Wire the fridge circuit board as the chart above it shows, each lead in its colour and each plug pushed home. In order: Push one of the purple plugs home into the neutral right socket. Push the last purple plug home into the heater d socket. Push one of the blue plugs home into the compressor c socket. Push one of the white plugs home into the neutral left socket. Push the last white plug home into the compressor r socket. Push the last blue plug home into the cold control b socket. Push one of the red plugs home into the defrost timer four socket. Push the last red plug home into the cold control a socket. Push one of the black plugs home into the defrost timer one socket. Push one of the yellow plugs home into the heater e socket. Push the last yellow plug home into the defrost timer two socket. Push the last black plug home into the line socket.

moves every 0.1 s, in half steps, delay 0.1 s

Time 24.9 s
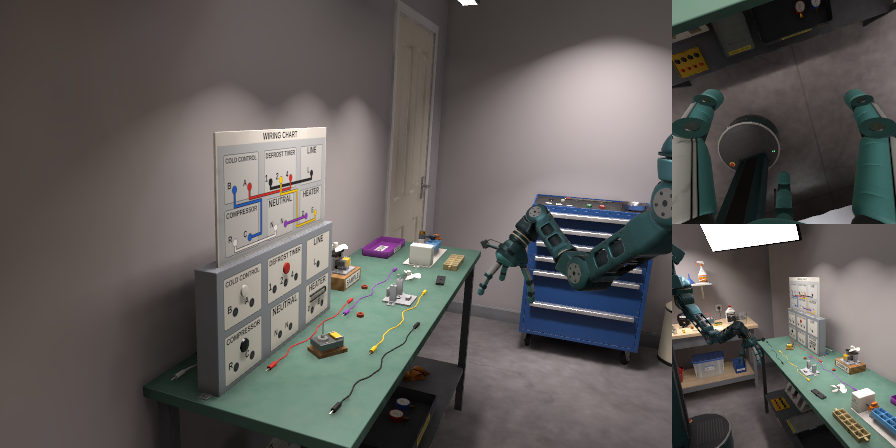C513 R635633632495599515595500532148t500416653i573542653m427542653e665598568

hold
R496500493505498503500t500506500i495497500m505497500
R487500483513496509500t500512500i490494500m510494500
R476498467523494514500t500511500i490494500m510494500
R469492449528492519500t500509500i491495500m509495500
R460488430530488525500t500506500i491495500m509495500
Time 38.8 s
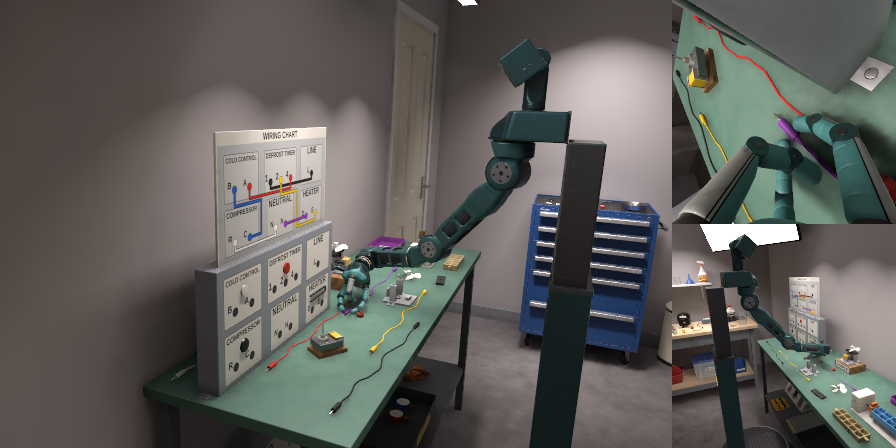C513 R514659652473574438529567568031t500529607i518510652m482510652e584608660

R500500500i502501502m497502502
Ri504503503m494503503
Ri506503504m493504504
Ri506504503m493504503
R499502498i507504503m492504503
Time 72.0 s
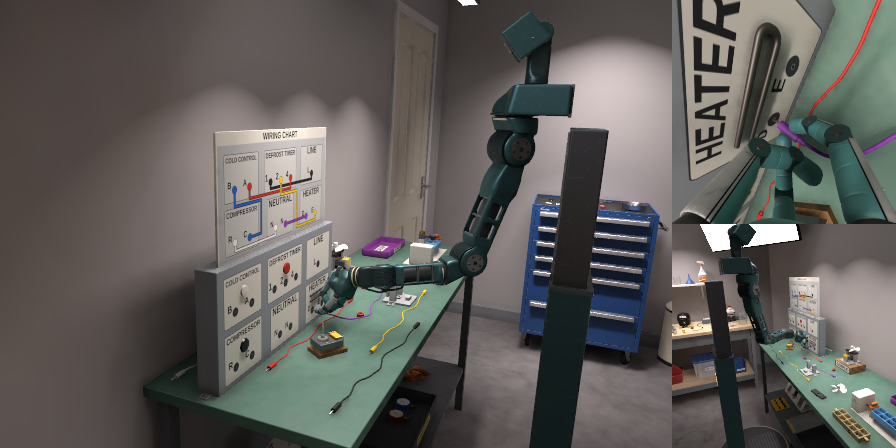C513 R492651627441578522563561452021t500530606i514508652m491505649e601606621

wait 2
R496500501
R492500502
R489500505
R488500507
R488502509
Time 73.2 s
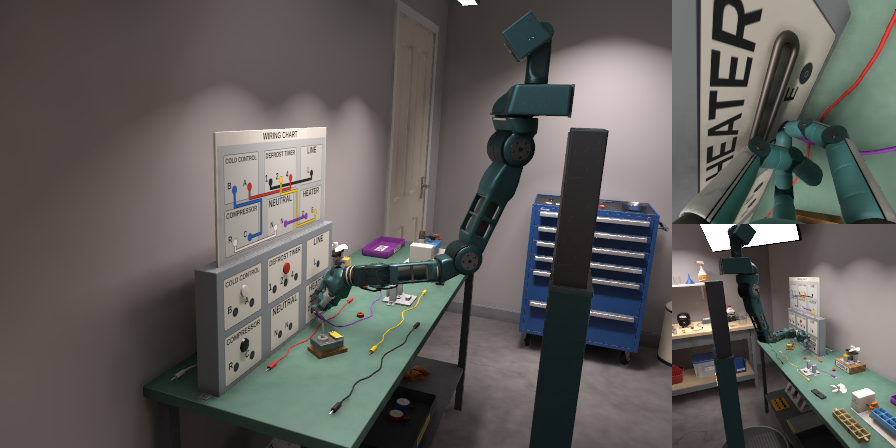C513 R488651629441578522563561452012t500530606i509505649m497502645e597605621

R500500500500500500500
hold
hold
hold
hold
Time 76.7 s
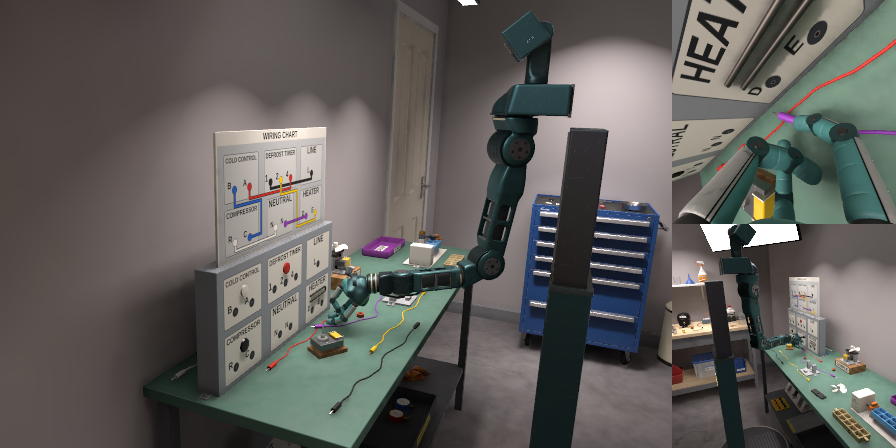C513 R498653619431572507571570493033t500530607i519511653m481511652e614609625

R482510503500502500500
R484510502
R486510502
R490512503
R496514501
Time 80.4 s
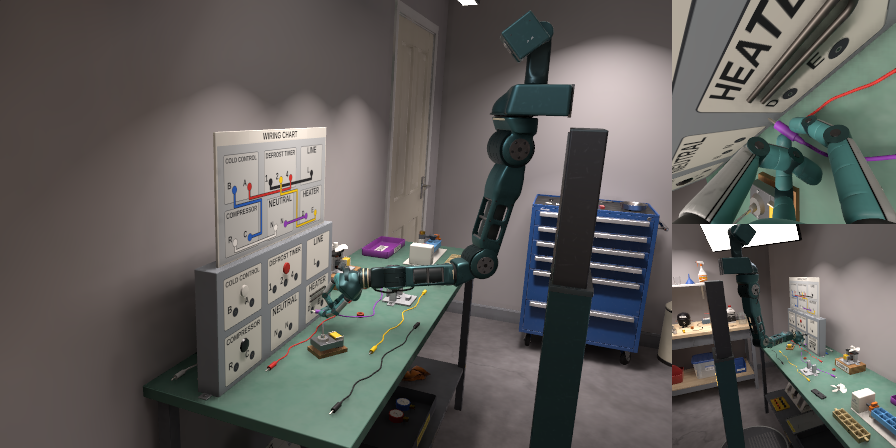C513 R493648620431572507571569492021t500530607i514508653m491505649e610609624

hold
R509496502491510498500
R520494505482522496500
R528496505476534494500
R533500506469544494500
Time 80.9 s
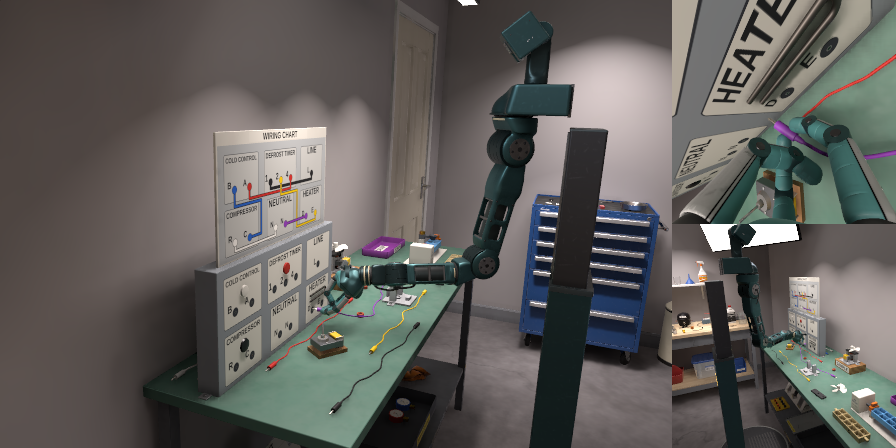C513 R495647620432573508571568482021t500530607i514508653m491505649e612609624

R523510510469546494500
R510518514474540495500
R490520517482524496500
R477518516493510498500
R482512511
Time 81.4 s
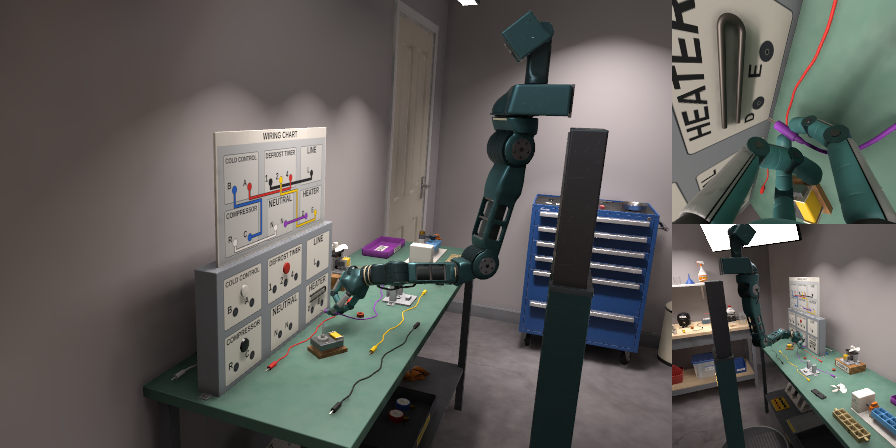C513 R499651624440579512561555443021t500530607i514508653m491505649e608608622

hold
hold
hold
hold
hold
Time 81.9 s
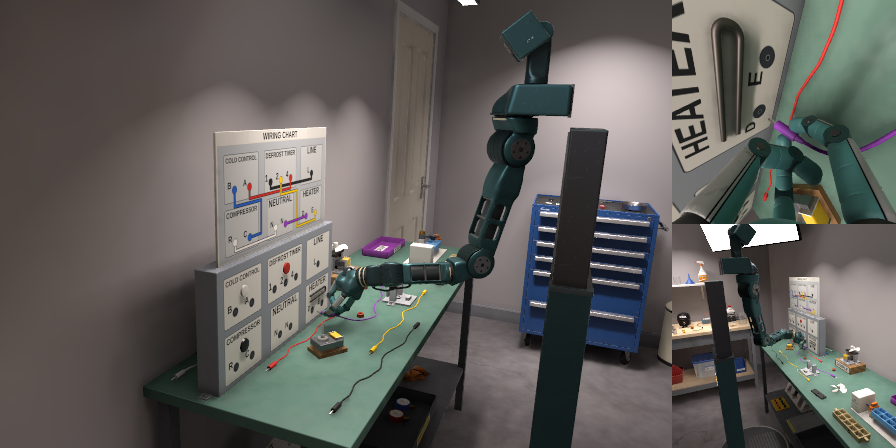C513 R498652625440579512561555443021t500530607i514508653m491505649e607608622

hold
R495496505501506502500
R488492509501512504500
R485494506
R488500503
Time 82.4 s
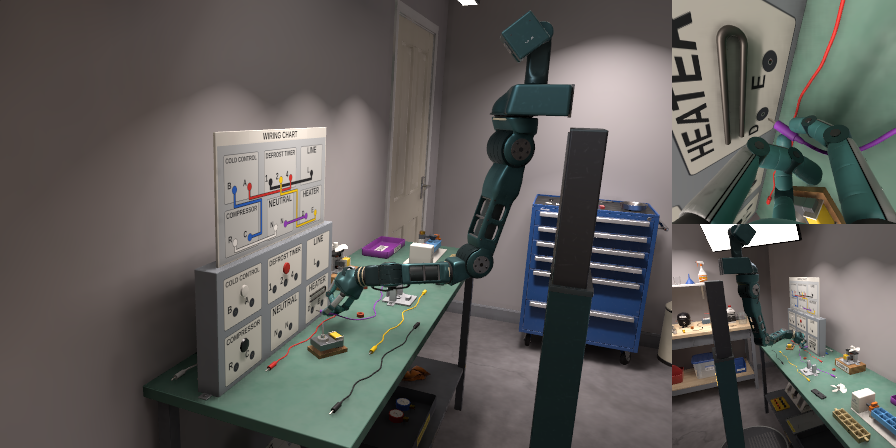C513 R496651626439578515557556440021t500530607i514508653m491505649e604607621

R492504502
R492504500
R492502500
R492500502
hold
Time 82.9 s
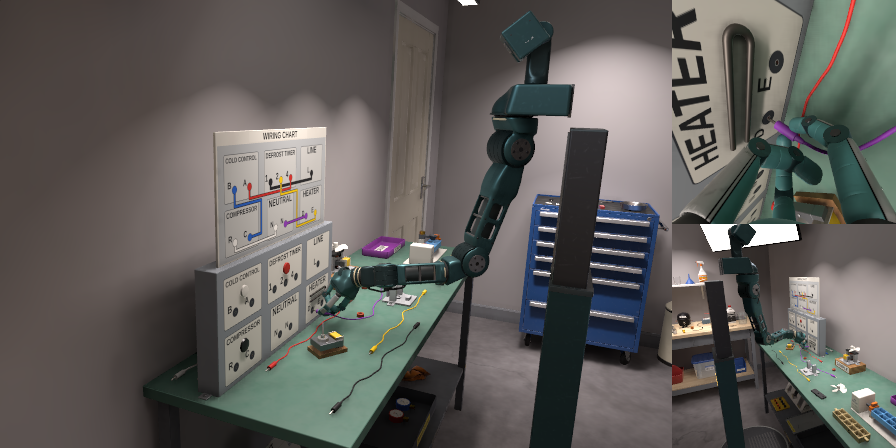C513 R494651626439578516557556440021t500530607i514508653m491505649e602607621

R496500501
R496500501
R497498503
hold
hold
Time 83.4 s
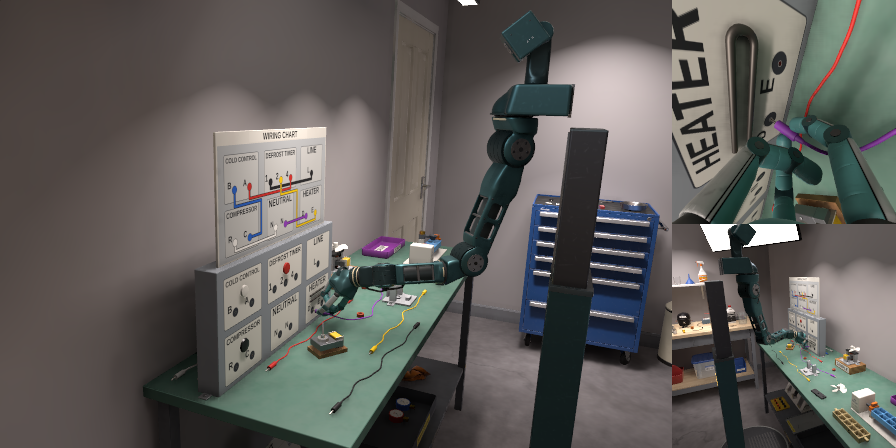C513 R493651627440578516557556440021t500530607i514508653m491505649e601606621

hold
Rt500500499i491495498m511494495
Ri481489488m519489485
hold
Rm516491486
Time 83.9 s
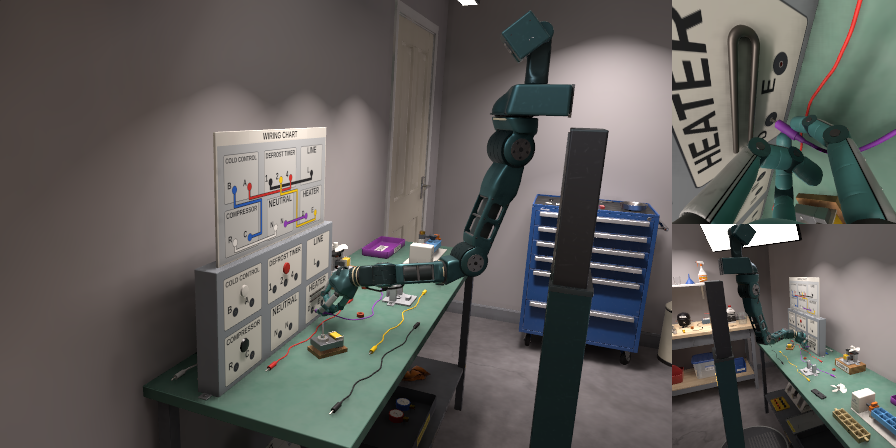C513 R493651627439578515557556440020t500530606i515509654m493504647e601606621

Ri480488487m515492489
Rt500500501i480488487
Ri480488487
hold
hold
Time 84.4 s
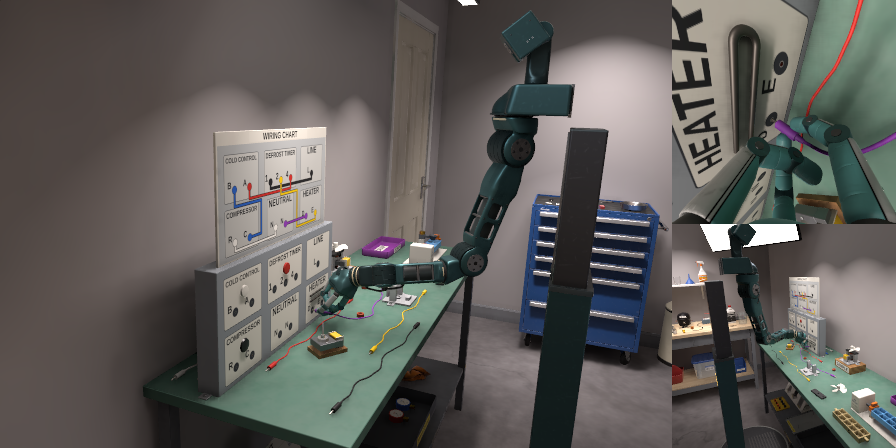C513 R493651627439578515557556440020t500530607i515509653m493504647e601606621

hold
R496500501
R495500503
R493498504
R491498505
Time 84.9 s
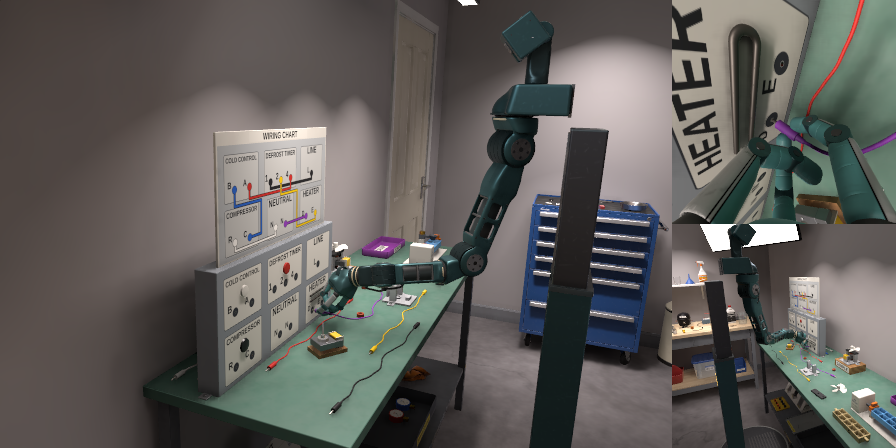C513 R492651627440578515557556440020t500530607i515509653m493504647e601606621

hold
hold
hold
hold
R508500500
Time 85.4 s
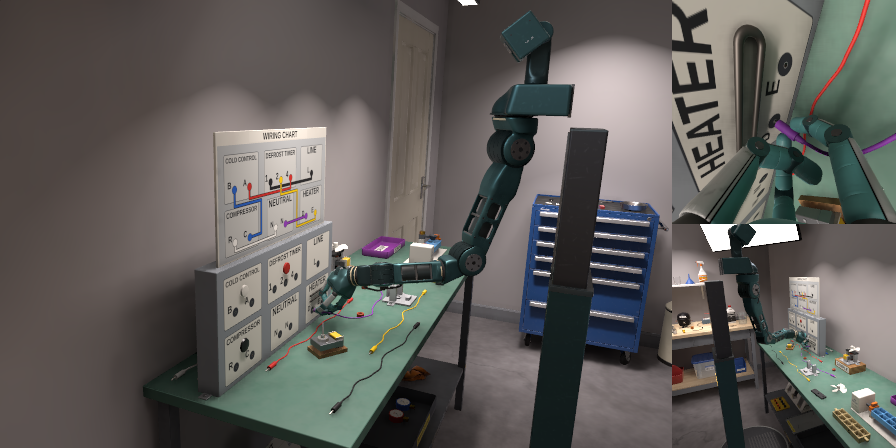C513 R491651627440578515557556440020t500530607i515509653m493504647e600606621

R516500498
R522502496
R522502496
hold
hold
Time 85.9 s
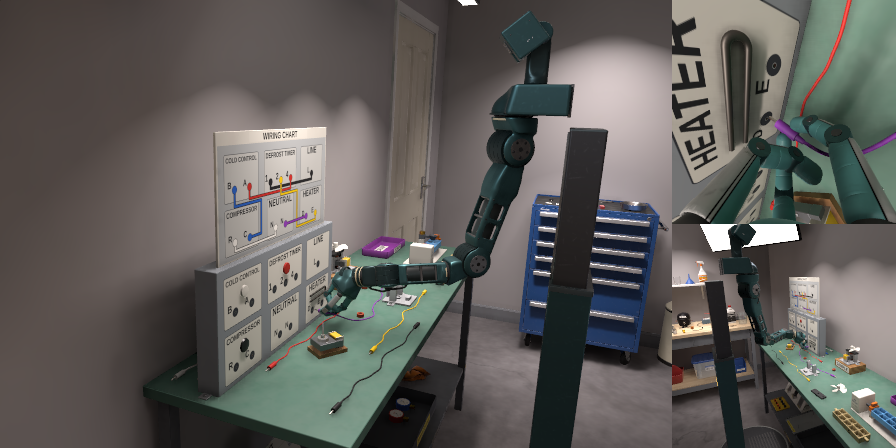C513 R495651627439578516557556440020t500530607i515509653m493504647e604607622

hold
hold
hold
Ri487493496m514492491
Ri480489488m520489483
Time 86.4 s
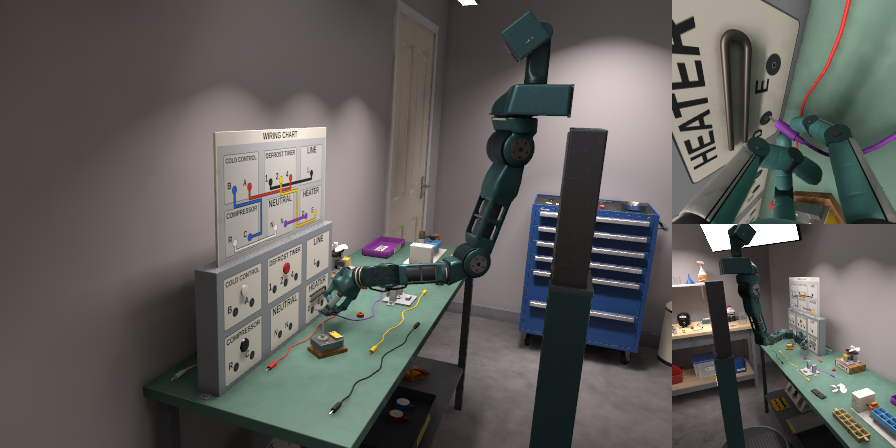C513 R495651627439578516557556440020t500530607i515509653m493504647e604607621

hold
Rt500500499i478487486m514492488
Ri489494493m506497494
hold
hold
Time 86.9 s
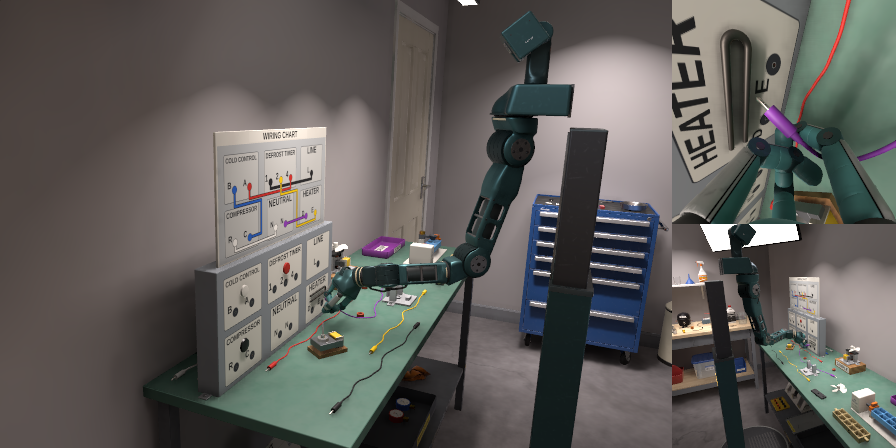C513 R495651626439578516557556440013t500530606i502501646m511493631e604607621

hold
hold
Rt500500501
Ri495497496
hold
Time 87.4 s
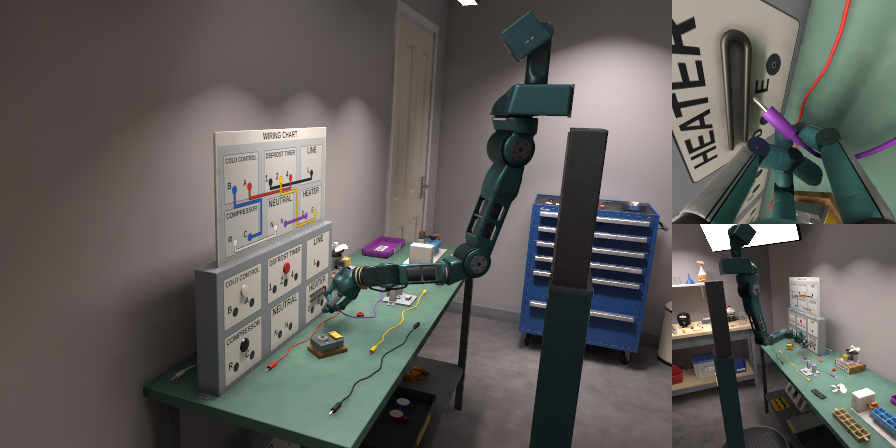C513 R495651627439578516557556440013t500530606i501501646m512493630e604607621

hold
R516500491t500499500
R531500484t500499501
R539500481
R535498482502500501500t500500502
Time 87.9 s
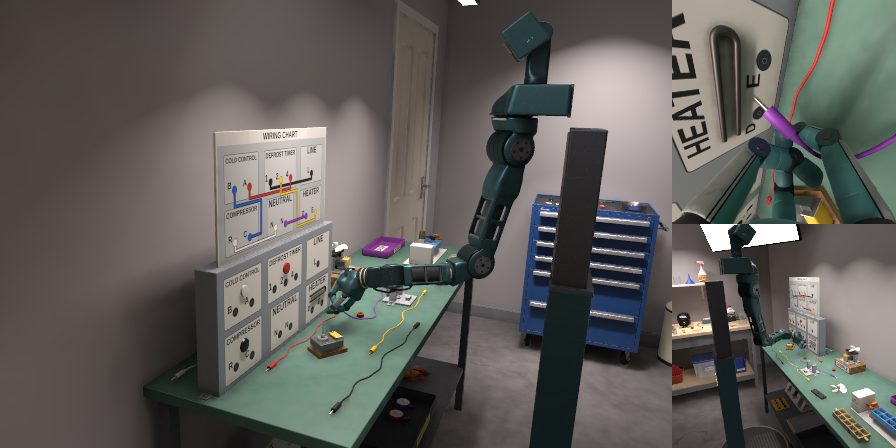C513 R500651624439578515557556440013t500530605i501500646m512493630e609608622

R531496485506498500500
R524492489512494499500
R512490497516492500500
R501488504520492499500
R497488505520492499500
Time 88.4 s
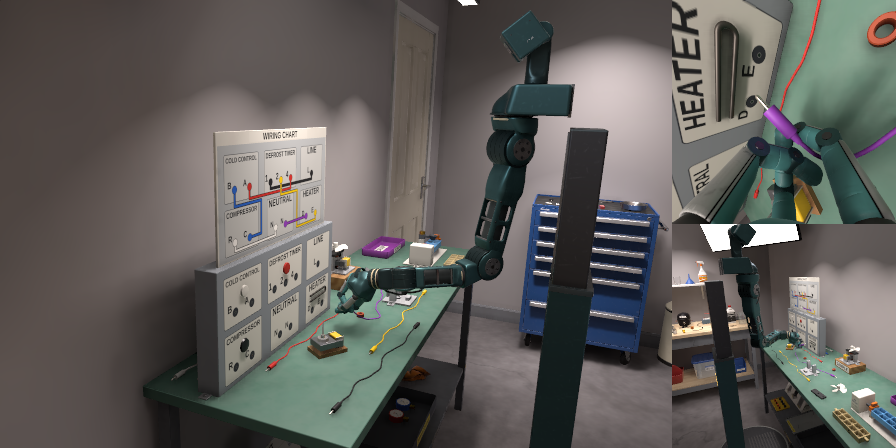C513 R505649622438576521559562449013t500530606i501500646m512493630e613609622

R495486505521490501500
R495486505521490501500t500499501
R493484506521492501500
R493484504521492501500
R495486505520492499500
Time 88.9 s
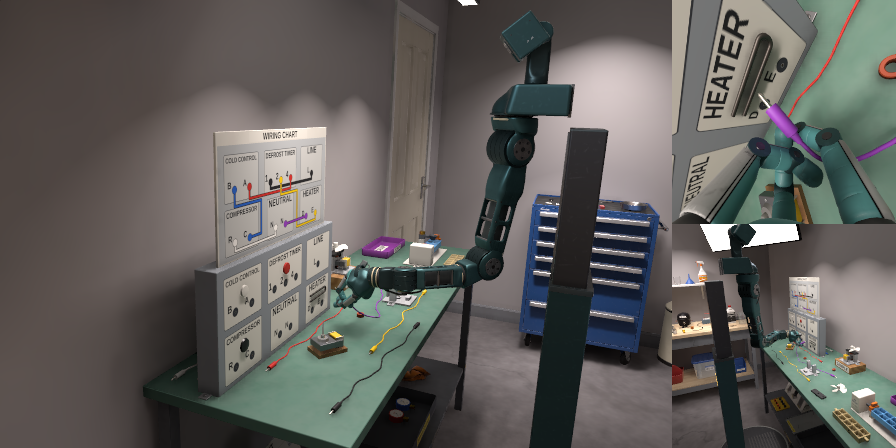C513 R504645624436571530563570467013t500530605i501500646m512493630e614609622

R495486505520492499500
R495484503521492501500
R495484503521492501500
R497484503521492501500t500500501
R497484503520494499500
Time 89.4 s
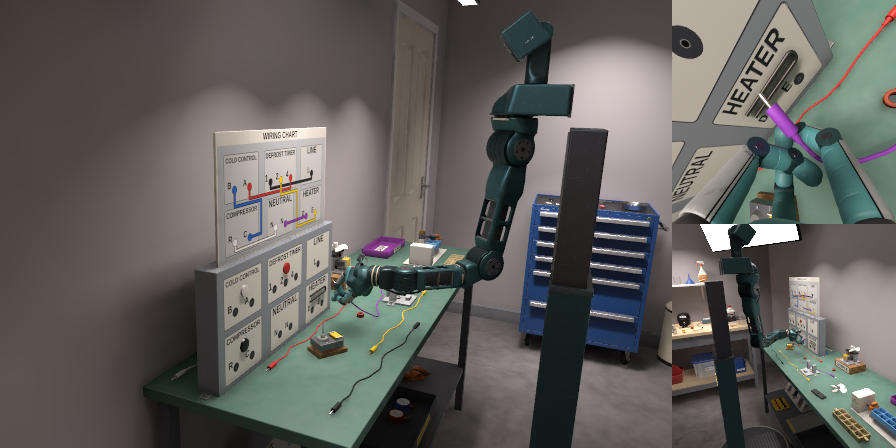C513 R502641625434565539565575486013t500530605i501500645m512493630e614609622

R494482502520494499500
R494482502523492500500t500499501
R494484502523492500500
R496484501521494501500
R496482501521494501500t500500502
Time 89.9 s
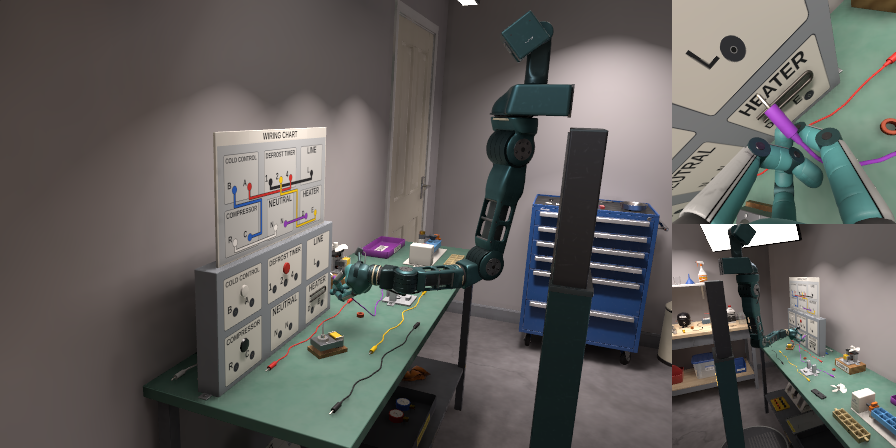C513 R501636626432555548566575507013t500529604i501500645m512493630e614609622

R496482501521494501500
R496482499521494501500
R496482499522494498500
R496482499522494498500
R495482497521494501500i495497496
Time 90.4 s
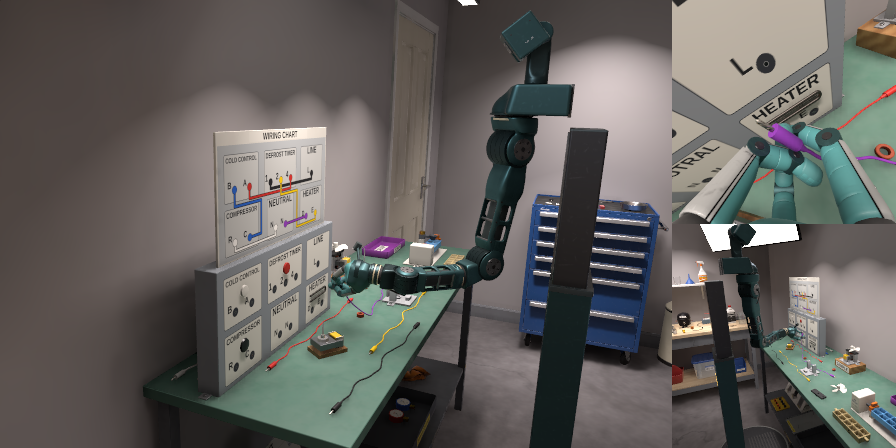C513 R500631626429546553565572525013t500530605i501500645m512493630e614609622

R495482497521494501500i493496494
R495482497521494501500t500499501i490494492
R497480497523494500500i489494491
R497482495523494500500i488493490
R497482495521494501500t500500502i487493489
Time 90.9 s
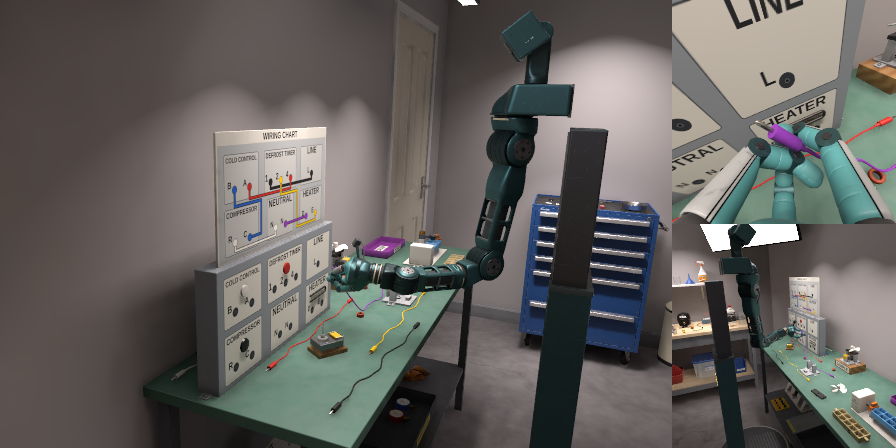C513 R498625625426533558563564544013t500530604i500500645m512493630e614609622

R497482495521494501500i487492488
R497482495523496500500i486492488
R496482493523496500500i486492487
R498482492521496501500i486492487
R498482492521494501500i486492486
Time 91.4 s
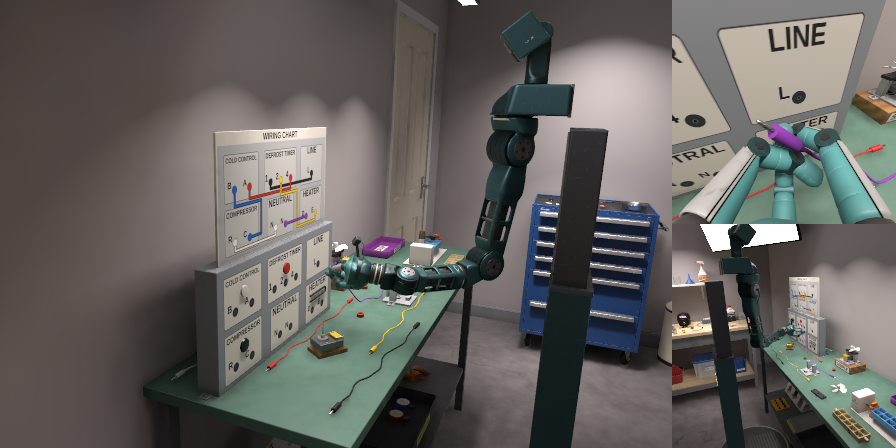C513 R497620623423521560561554558015t500530604i499499644m513493629e614609622

R497482490523494500500i485491487
R497482490523496500500i485491486
R497484490521496501500
R497484490521496503500
R497484490523496502500
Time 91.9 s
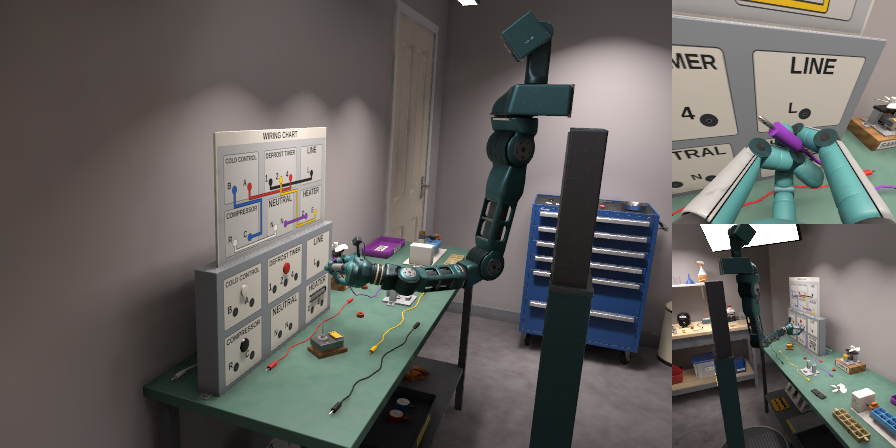C513 R497615621420508560558541571015t500530605i498499644m513493629e614609622

R499484488523496500500
R499484488521496501500
R498484486521496501500
R498484486523496500500i485491486
R498484486523496502500
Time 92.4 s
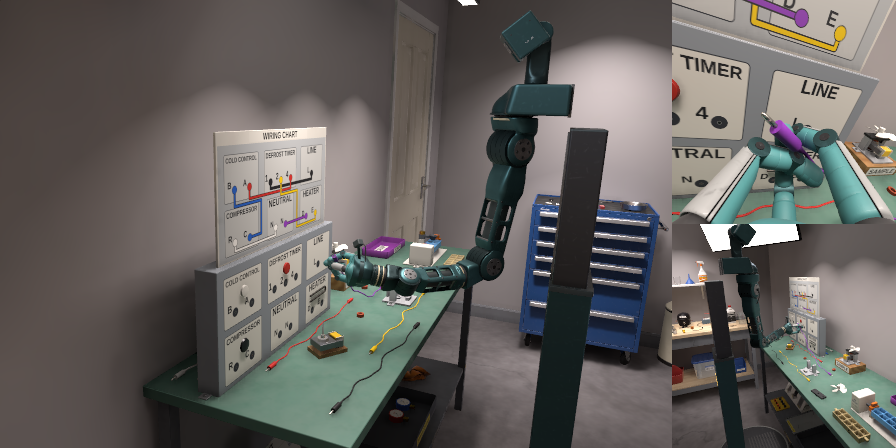C513 R496611617419496558555527579015t500530605i498499644m513493628e614609622

R498486486523496502500
R498486486521496501500t500499502i485491485
R500484485521496501500
R500486484523496502500
R500488484523496502500
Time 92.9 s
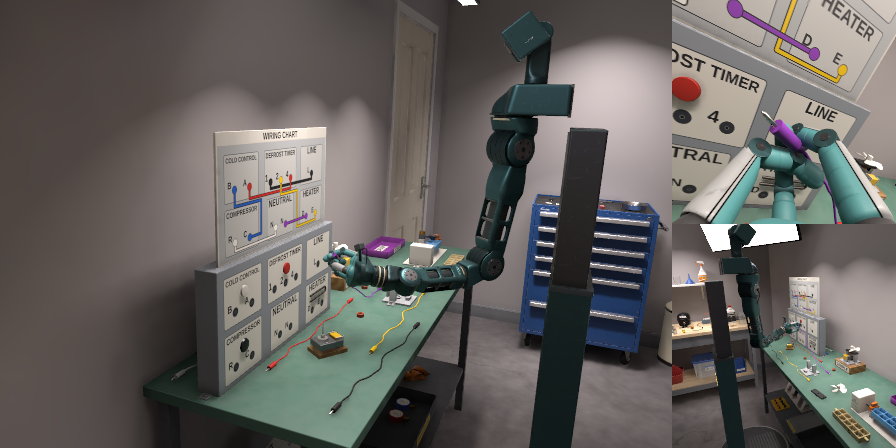C513 R496606613417483553552510585015t500530604i498499644m513493628e614609622

R500488484521496501500
R502488483521496501500
R501488481523496502500
R501488481523496502500
R499490482521496503500
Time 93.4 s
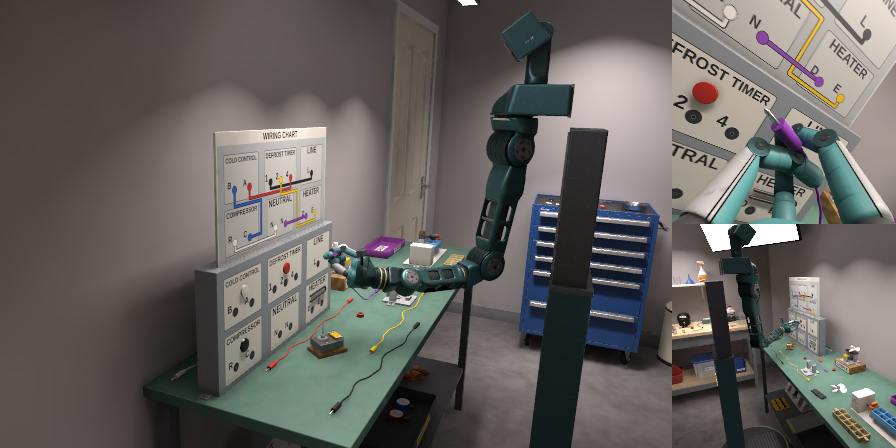C513 R496603608415471544548490587015t500530604i498499644m513493628e614609622

R500492484521498503500
R499494490513498501500t500499502
R501498496
R502500499500500500500
Rt500500503
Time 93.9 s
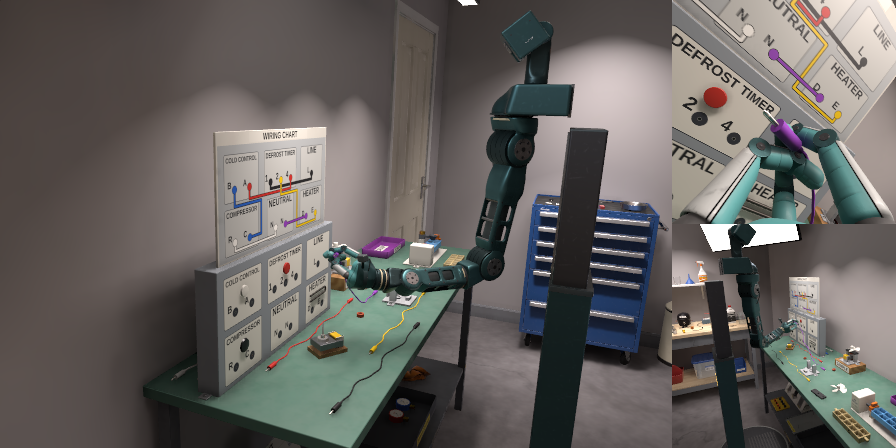C513 R496601605415466540547482586015t500530603i498499644m513492628e614609622

hold
hold
R499498496506500500500t500499502
R499494488515498500500
R501492481521496501500
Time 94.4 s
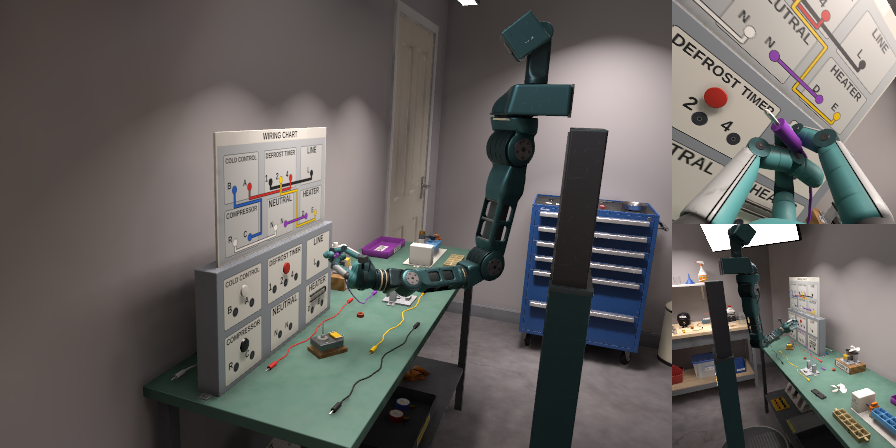C513 R496601604415464538547480586016t500530604i498499644m513492628e614609622

R503492481523496502500i484491485
R503494479523496502500t500499502
R501494479521498503500
R501496479521498503500
R503496479523496502500t500499503
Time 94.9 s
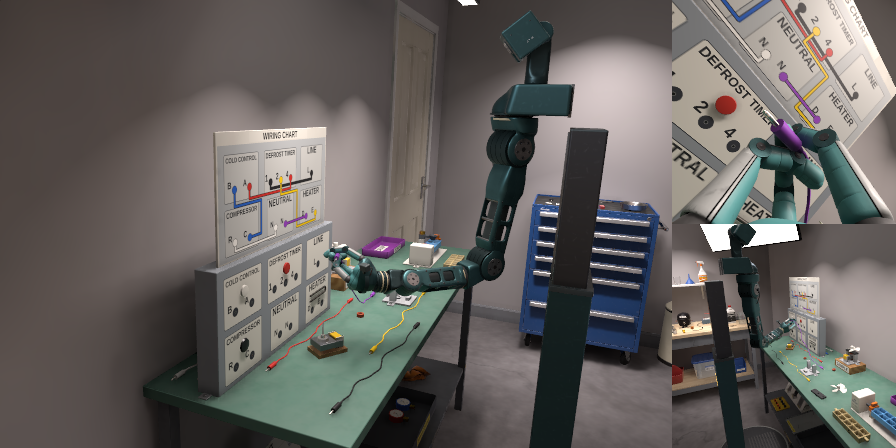C513 R496599599415456528545463581016t500530603i497499644m513492628e614609622

R503496479523496502500
R503498479521496503500
R503498479521496503500
R503498479523496502500
R503500479523496502500
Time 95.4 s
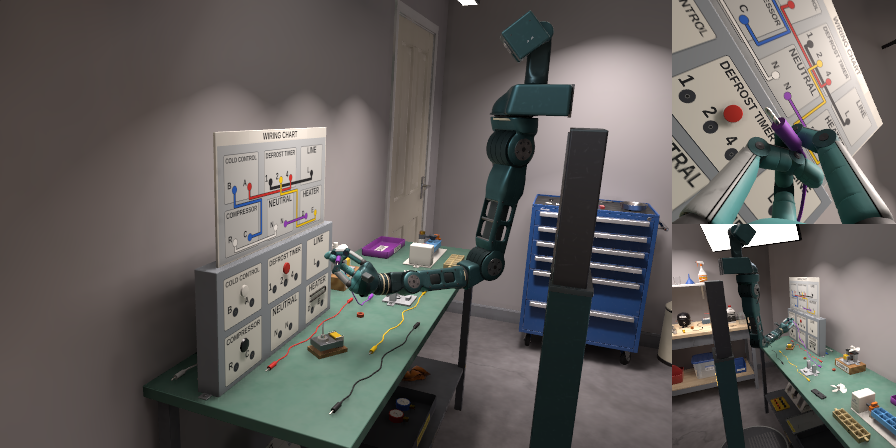C513 R497598592415450515544448573016t500530604i497498644m513492628e614609622

R505500478523498502500
R505502478521498503500t500499502
R505502478521498503500
R505502478523496502500t500499503
R505502478523496502500
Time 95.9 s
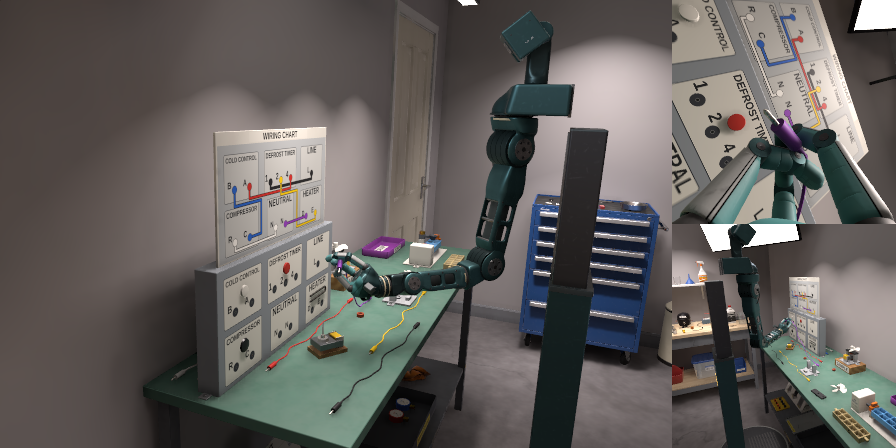C513 R498599585416446500543433560016t500530603i497498644m513492628e614609622

R503504479521496503500
R503506479522496505500
R503508481524496504500
R505508480523496502500
R505508480521496503500
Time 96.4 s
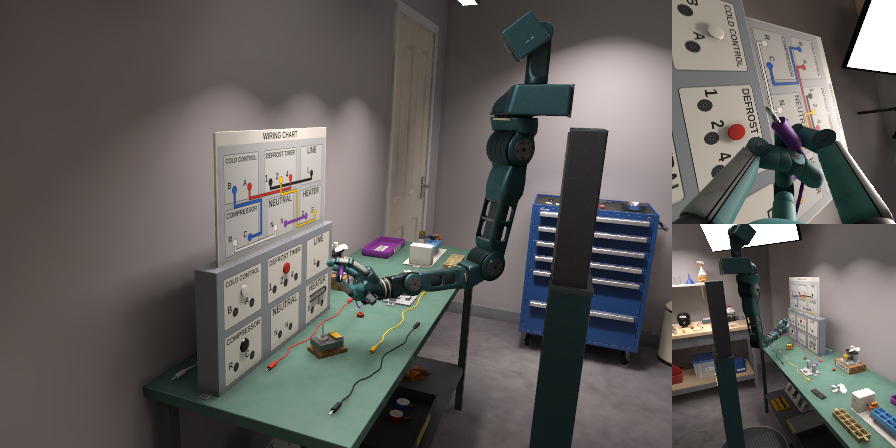C513 R499600580418445487543424548016t500530604i497498644m513492628e614609622

R505508480521496503500
R503510481523496502500t500499502
R504510482523496502500
R504510482521498503500t500499503
R506512482521498503500
